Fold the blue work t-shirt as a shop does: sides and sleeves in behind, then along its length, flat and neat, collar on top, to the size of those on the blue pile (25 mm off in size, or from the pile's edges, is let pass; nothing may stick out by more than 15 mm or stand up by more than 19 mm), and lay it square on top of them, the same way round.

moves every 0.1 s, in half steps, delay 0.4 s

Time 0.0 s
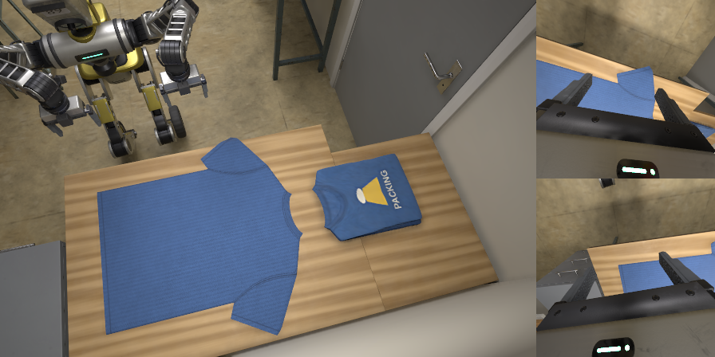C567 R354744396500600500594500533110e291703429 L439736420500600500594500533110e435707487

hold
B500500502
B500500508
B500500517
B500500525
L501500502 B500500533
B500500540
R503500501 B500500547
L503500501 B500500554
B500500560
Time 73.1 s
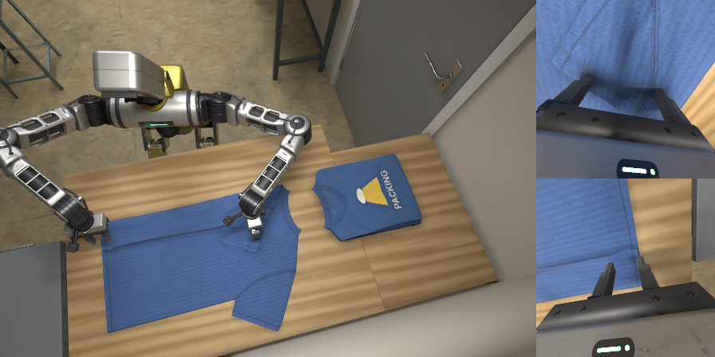C567 R370784313505598479403500477039e311724370 L492800335500600500475500597109e530743397

R502500490 L501486497500494500500
R503500488496500500500 L502486495500492500500
R504500485496498500503 L502484490497492499496
R504498483496500500500 L503482486495488498500
R505498481495500498500 L505482481493484499495
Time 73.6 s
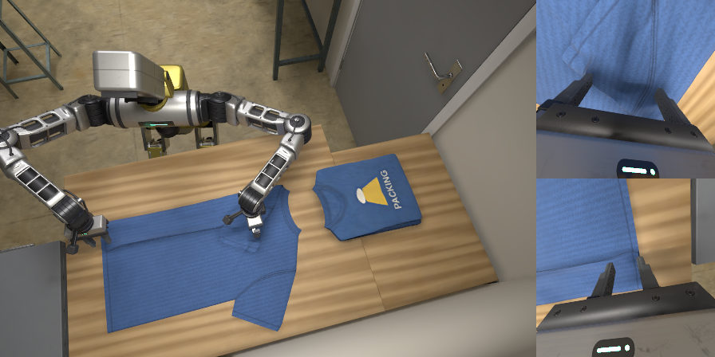C567 R370783310506597477403500477039e312725369 L493795335500600499472501596109e530742397

R506500478495500498500 L507482475491482500500e495486498
R505500476495500498500 L507482471491480500494
R506500473493500499500 L509480466489476500500
R508500473491500500500 L509480461487472499494
R509498470491500500500 L512482458485470500500
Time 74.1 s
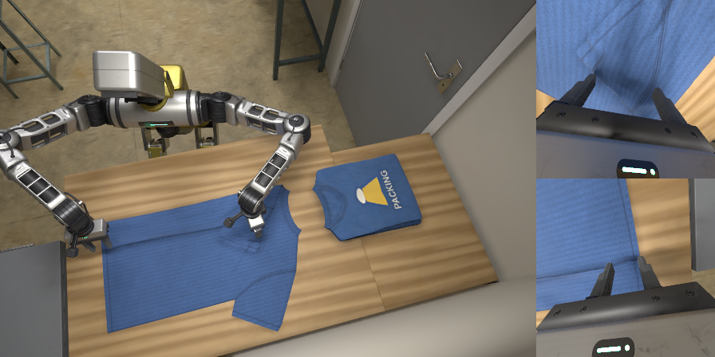C567 R371783306507596473403500476042e313725368 L493791332501600496463505593099e529741396

R508498468492500497500 L511484456486470502492
R507500466492500497500 L512486453484468503500
R507500466490500498500 L511486451482468504494
R509498466490500498500 L513490451482468504500
R509500466490500498500 L513492451483468505495
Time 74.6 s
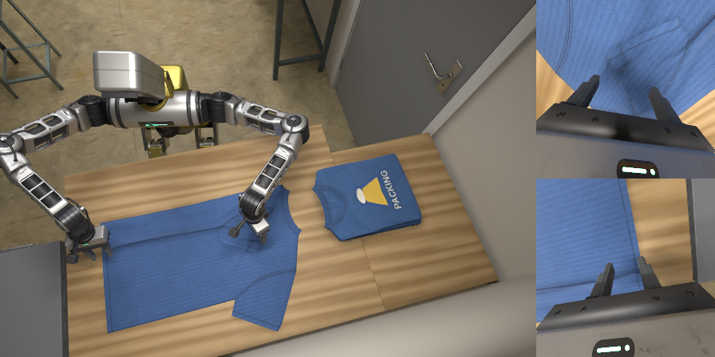C567 R373783299507594467403500476042e316726366 L496786322504599485442514580087e527738394

R509500466490500498500e516498491 L511494451483470505500
R507500466490500498500 L510498454483472505495
R509500466490500498500 L511502456483472505500
R508504464490500498500 L512502453482472508495
R508504464490500498500 L511502451480472509500
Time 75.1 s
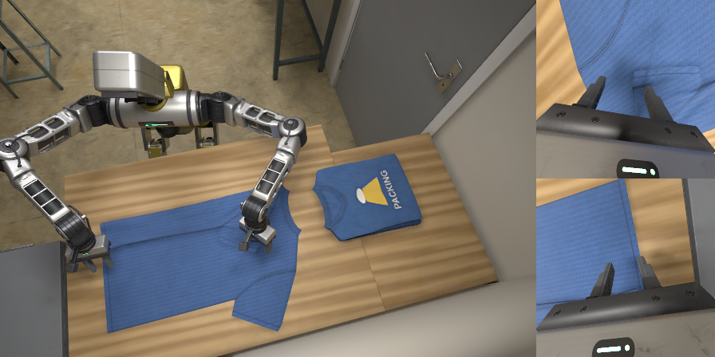C567 R375783290510591460403500476042e319728363 L500782308507596471420522556068e524737390

R508506464490500498500 L513504451480472509495e491500489
R509508461488500499500 L511504451480472509500
R508508464488500497500 L512504453479472511496
R508508464489500496500 L512508453479476511500
R508508464490500498500 L512508453481478511500
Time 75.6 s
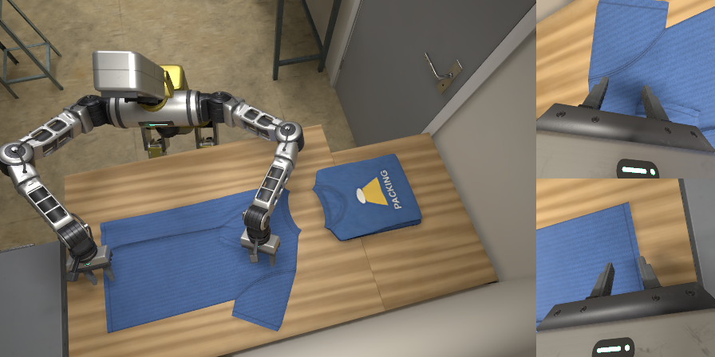C567 R378783279512586451403500476042e324730359 L503783294510590457406523525053e522738385

R509510466490500498500 L511506456482480510500
R508510468490500498500 L512506458484482509496
R508508468493500499500 L509508461488486507500
R507508471495500498500 L508508464490488507500
R508510473495500498500 L510508467490490507500
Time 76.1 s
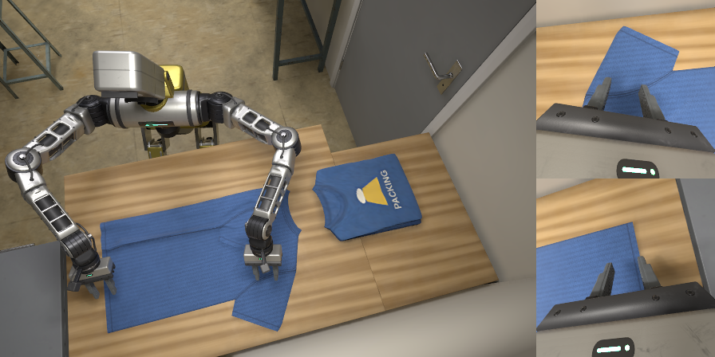C567 R380786270514581444403500476042e327733357 L506784282513582445401516500049e520740382

R506510473496500500500 L509508470491492504500
R507510475496500500500 L507512471493494503500
R505510476495500498500 L506512473493494505497
R506510478496500500500 L505512476493494505500
R505510481496500500500 L505510476495494502500
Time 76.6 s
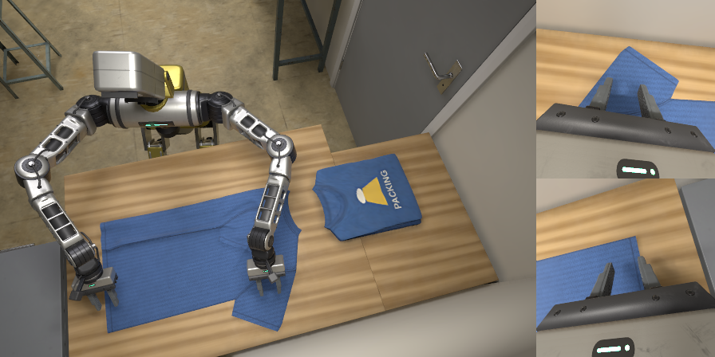C567 R382789261515577438403500476042e333738353 L509786271515576437401507485045e515743376

R505510482 L506512478495496502500
R503510481497500499500 L505512481495496502500
R504510483 L505514482496496502500
R504510485497500499500 L504512483498498501500
R504508485 L504512485498498501500
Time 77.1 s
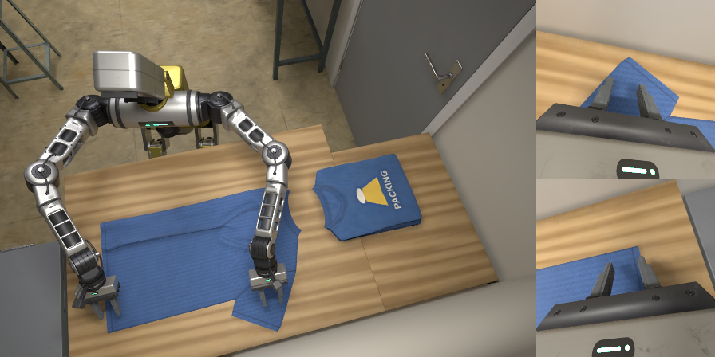C567 R384791255516575436403500476042e337742351 L511790264516573434402503479042e511746372

R503510486 L504512485
R503510488498500501500 L503510486498500501500
R502508490 L502508490
R501504493 L502506495
hold
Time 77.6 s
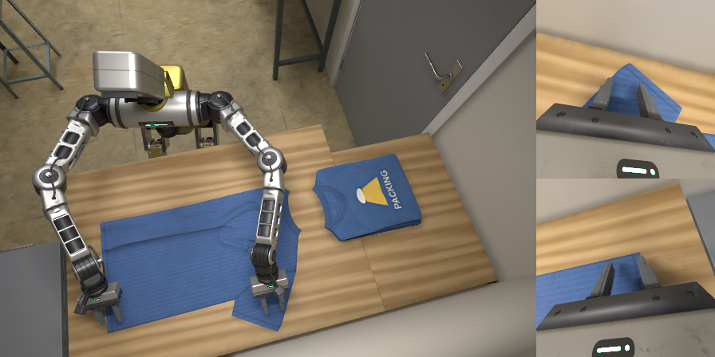C567 R385794250516574434403500476042e342746349 L512793259517571432403501476042e508750368

hold
hold
R501502497497500499497 L497502493497498499500
R503504492497500497496 L493502484496498500497
R503506492497500497500 L489506479496500500500
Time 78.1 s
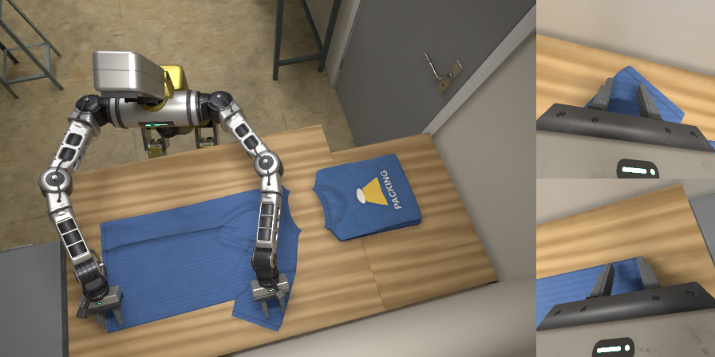C567 R385795248516573434403500476042e343748349 L512795257517571432403500477042e506751367

R505508491496500500500 L489508481496500500500
R503508492 L493508484
R502510495 L495510489497500499500
R501510497499500498500 L498510495
R501508497 L500510496
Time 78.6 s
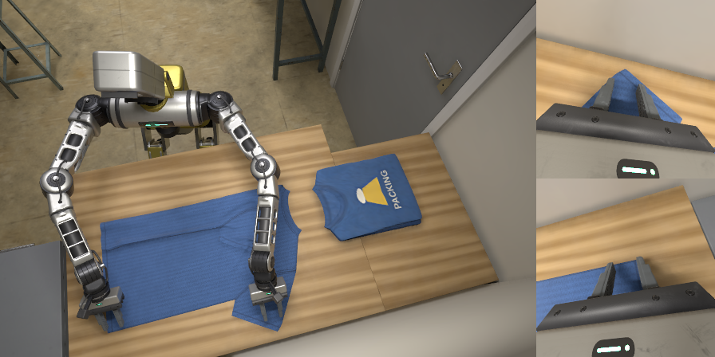C567 R386796247517571432403500476038e344749348 L510796254517569430403500476039e503753364

R499508498 L500508496
R502506499 L499508498
R500504500
hold
hold
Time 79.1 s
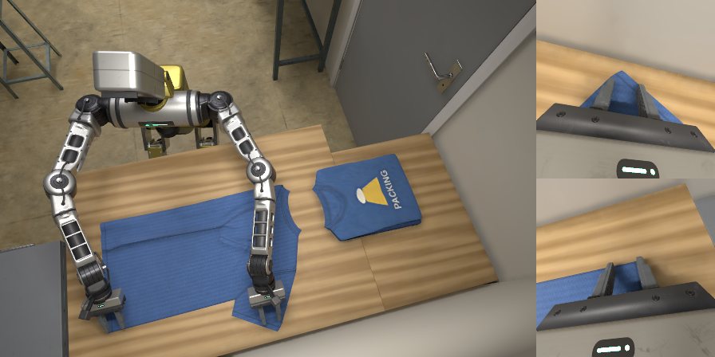C567 R386799246517570431403501476038e345751348 L510798252518568429403500476039e500754363

hold
R500502500
R500504500 L500502500
R500506500 L500504500
R500506500 L500504500
R500506500 L500504500
R500508500
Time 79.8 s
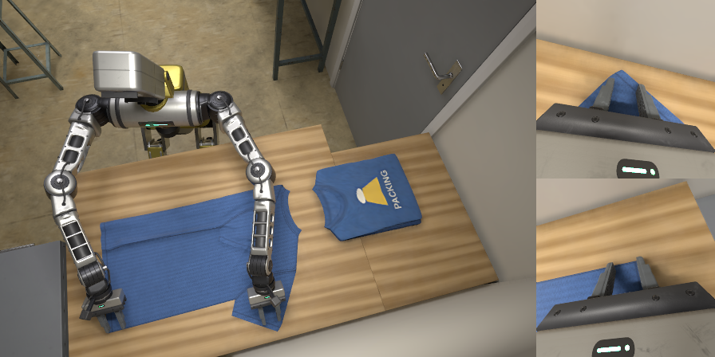C567 R386800246517570431403501476038e345751348 L510799252518568429403500476039e500755363

R500508500 L500504500
R500510500 L500504500
L500506500
hold
L501506497
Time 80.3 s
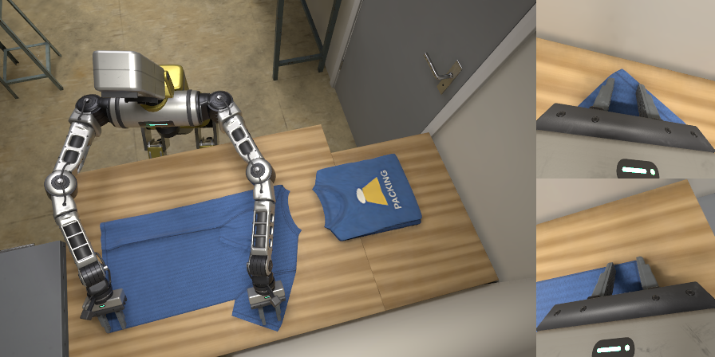C567 R386801246517570431403500476038e345752348 L510800252518568429403500476039e500756363

hold
hold
L500506500
hold
hold
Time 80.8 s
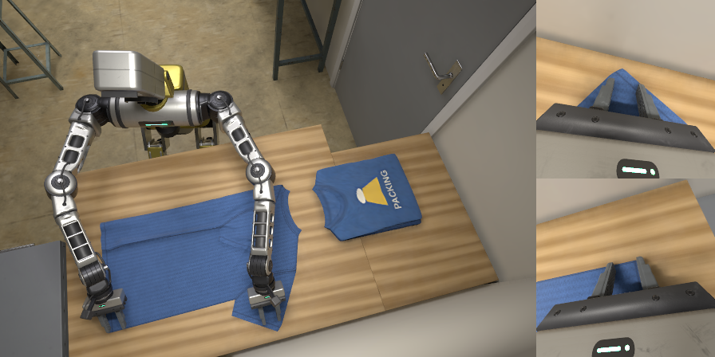C567 R386801246517570431403500476038e345752348 L510801252518568429403500476039e500756363

R502510499503500501496 L500506500502500499495
R503510501 L502506499
R505510502502500499495 L502506499501500502495
R505510502
R507510501502500499494 L502508499502500499494
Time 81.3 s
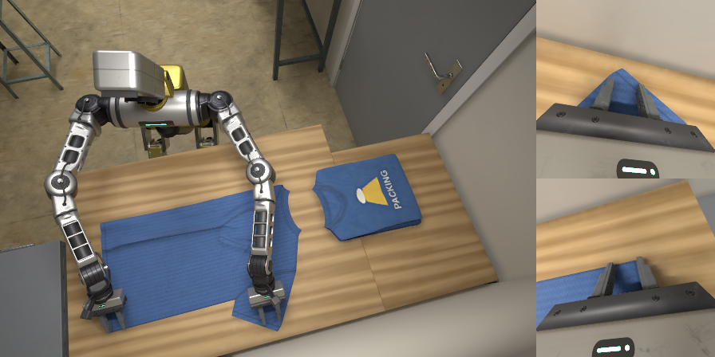C567 R386801246517570431403500476034e346752348 L510801252518568429403500476034e500756363

R508510503 L503508501502500499500
R508510503502500499495 L503508501502500499495
R508512503
R508512503502498499495 L504508500503500501495
R510512502
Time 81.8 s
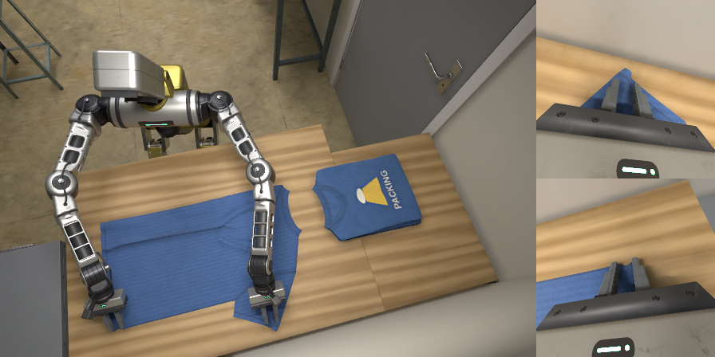C567 R387801246517570430403500477024e346752348 L510801252518568429403500476024e500756363

R514512503504498500495 L504508500500500500496
R515512504
R512512503502500499495 L504510500502500499495
R511512504502500499495 L504510500502500499495
R510512502 L504508500
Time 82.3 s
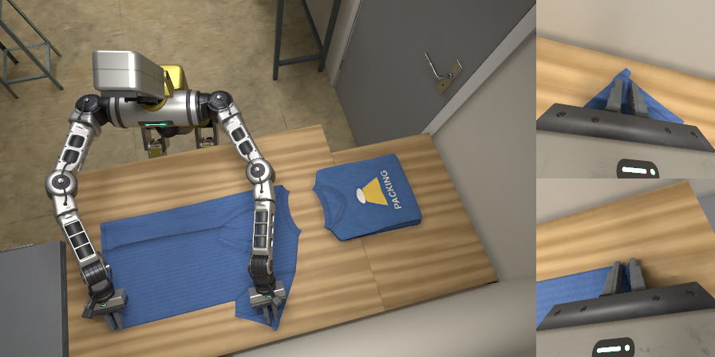C567 R387801246517570430403500477010e346752348 L510801252517568429403500476010e500756363

hold
hold
hold
hold
hold
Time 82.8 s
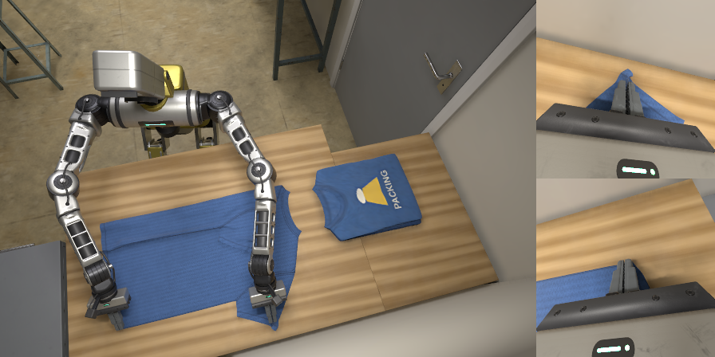C567 R389801246516570430403500477001e347751348 L511801252517567428403500476004e501756363

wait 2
R503510503502498499500 L503506501
R504506505 L503500503
R504502505 L502494505
R502498505 L501488506
R500492504499500498500 L498482505
R497488503 L498482505
R500486504 L498482505
R500488504 L498484505
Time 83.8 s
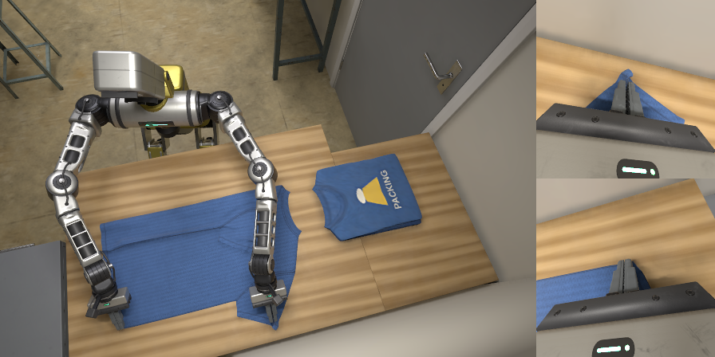C567 R390801247517570431403500476000e346751348 L511800253517568429403500476004e502755364

R499492503500498500500 L500488504
hold
L500500500
L500500500
R500500500500500500517
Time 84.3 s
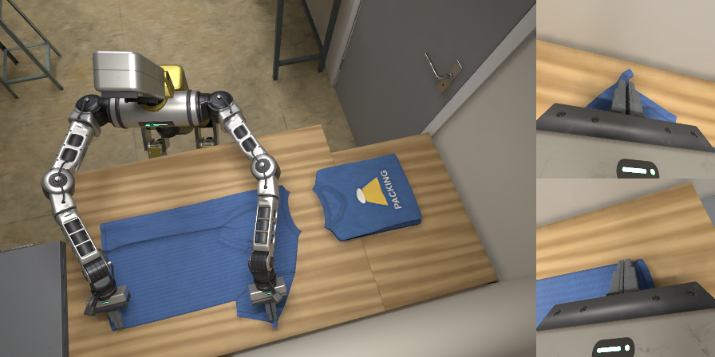C567 R389798248518569430403501476000e344748348 L511795254517568429403500476004e504752366

R500498500
R500498500501502502535
R499498498
R499498498503500501514
R502500499504500500500
R502504499504500500505
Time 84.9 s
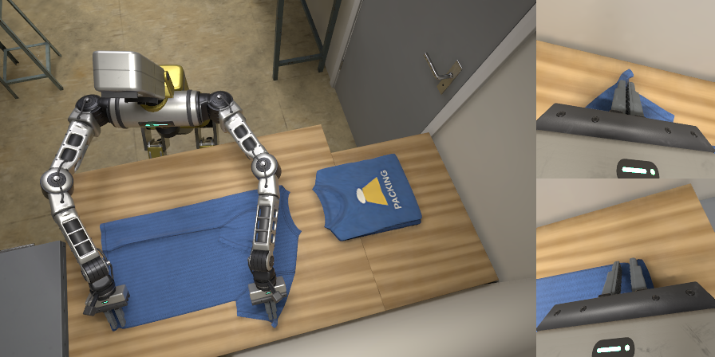C567 R389797248518570430403500476031e344748348 L510795254517568429403500476004e504752366

R502506499505500502500
R499508498
R500508500503500501500
R500508500
R500506500
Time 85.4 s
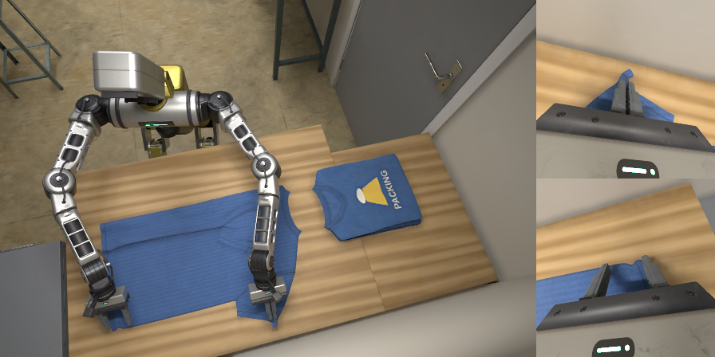C567 R389797248517572432403500476056e346749348 L511795254517568429403500476004e504752366

R500506500
R500504500
hold
hold
hold
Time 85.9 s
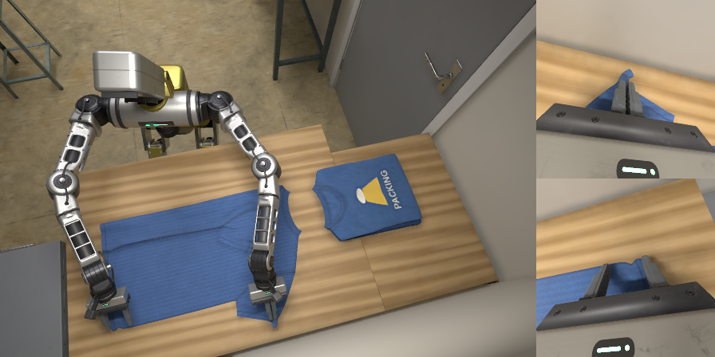C567 R389799248516573434403500476056e348750348 L511795254517568429403500476004e504752366

R500504500
R500508500
R500510500
R500508500
R500510500
R500512500
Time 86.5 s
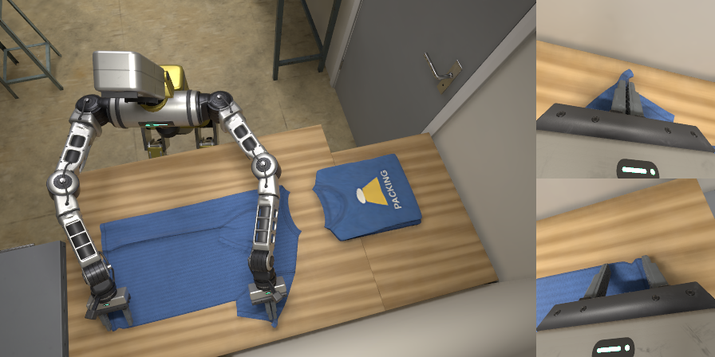C567 R389800248516573434403500476056e348751348 L511795254517568429403500476004e504752366

hold
hold
hold
R500512500502500499495
hold
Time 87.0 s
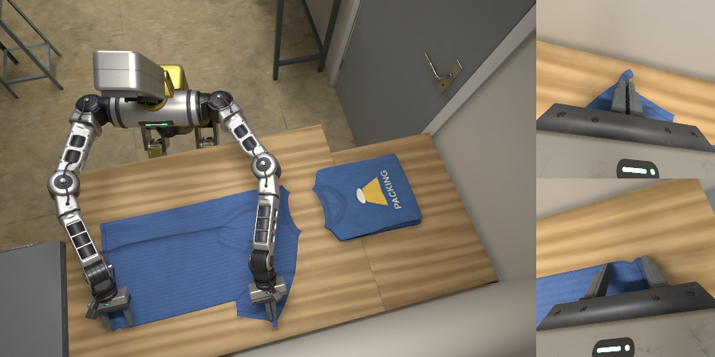C567 R389801248516573433403500476055e348751348 L510794255517568429403500476004e504752366

R504512500502500499495
R505512502
R508512503502500499495
hold
R508512503503498501494
R508512503
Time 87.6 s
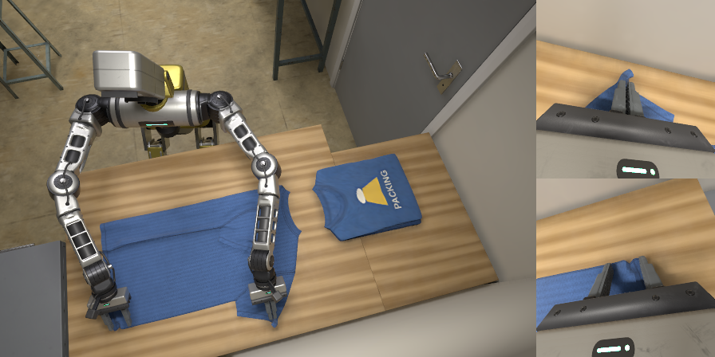C567 R389801247516572433403500477046e348751348 L510794255517568429403500476004e504752366

R508512503502500499495
R508512503
R508512503502500499495
R508512503
R508512503504498498494
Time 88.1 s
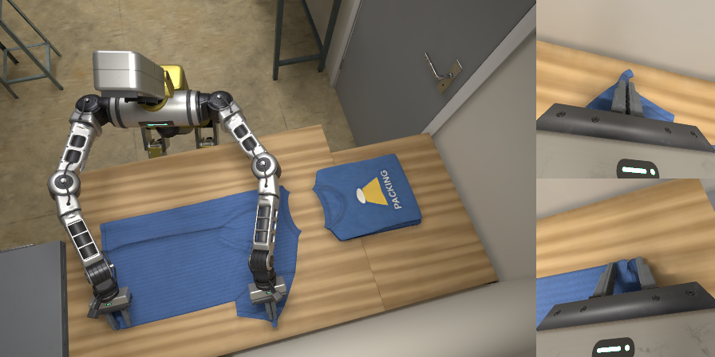C567 R390801248516572433403499476036e348751348 L510794255517568429403500476004e504752366

hold
R505514502503500501495
R508514503
R508514503502500499495
R508514503
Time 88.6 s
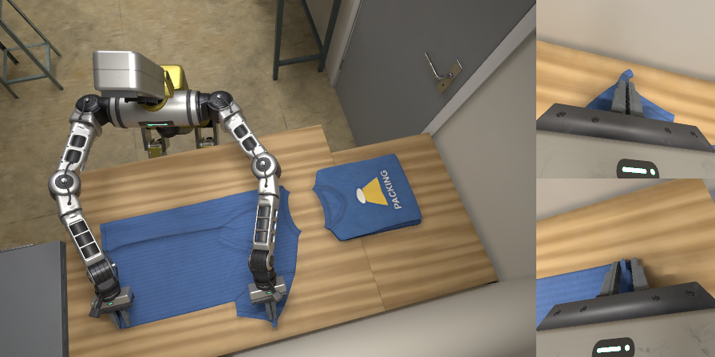C567 R392801248516572433403500477021e349751348 L510794255517568429403500476004e504752366

R508514503504498500494
R511514504504498500494
R508514503
hold
hold
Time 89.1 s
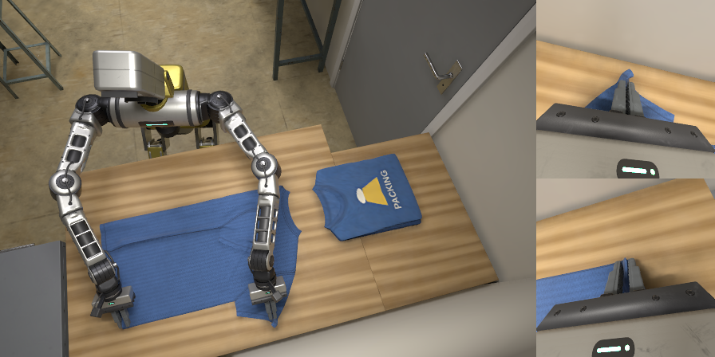C567 R393801248516572432403500477005e349751348 L510794255517568429403500476004e504752366

R506514504502500499490
hold
hold
hold
hold
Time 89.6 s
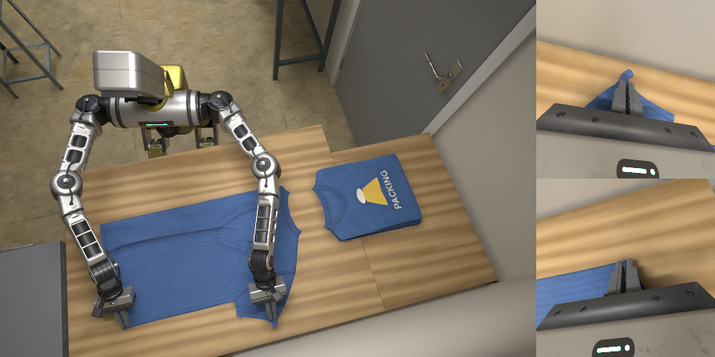C567 R393801248516572433403500477004e350751348 L510794255517568429403500476004e504752366

R503510503502498499500 L500496500
R503506503 L499488503497500499500
R503500503500498500500 L499484507
R502494504499498498500 L498482510496500500500
R499488503497498497500 L496478511496500500500
R497482503495500498500 L494476511495500498500
R497480503493500499500 L495476513495500498500
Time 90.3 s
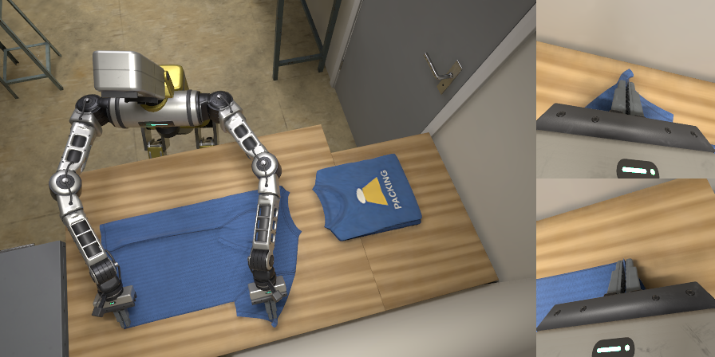C567 R393801249516572432403500477004e349751348 L510793255518567428403500476004e505751366

R497480503492500497500 L496476517493500499500
R495480504492500497500 L494474520493500499500
R496478506490500498500 L493472523493500499500
R495478509488500499500 L493470525490500498500
R495476513488500497500 L493470529490500498500
